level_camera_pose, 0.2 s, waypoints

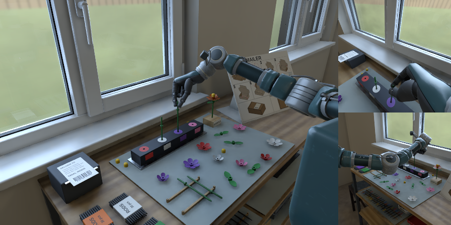R 24 355 836, -27 85 -44, -88 -4 48, 0, tips 15 39 125, 16 55 126, 6 44 68, -10 42 60, -21 40 55. Base. Camera 1329, -1 42 91, 100 3 0
R506589459473585456412496548000t500500500i500500500m500500500r500500500l500500500 B500500500

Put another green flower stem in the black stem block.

R506590459472585456412496548000t501507498i501494498m500500499
